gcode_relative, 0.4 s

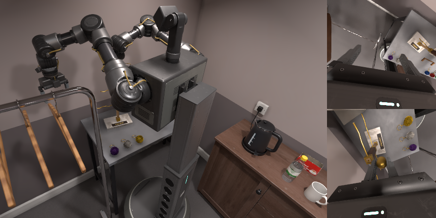R 469 -26 364, 0 0 -100, -91 42 0, 27. L 536 338 411, 0 0 -100, 0 -100 0, 110. Base. Camera -407 685 1038, 45 -66 -60, -77 -63 10

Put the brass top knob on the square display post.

T1 G91 G1 X2.3 Y1.4 Z1.1 A-0.2 B0.0 C0.7 S0.0
